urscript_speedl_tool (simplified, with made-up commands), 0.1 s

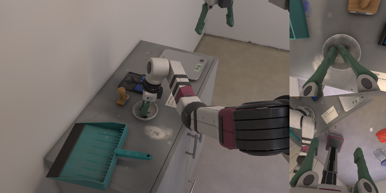R 204 498 816, 0 100 0, 94 0 34, 100. L -40 823 753, -26 96 -6, 4 7 100, 5. Camera 1653, -3 70 71, 100 4 0

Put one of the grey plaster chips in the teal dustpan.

right: speedl(in_tool([0.000, 0.000, 0.000, 0.00, 0.00, 0.00]), a=5)
right: rq_move(0)
left: speedl(in_tool([-0.011, 0.008, 0.008, 0.00, 0.00, 0.00]), a=5)
left: rq_move(235)
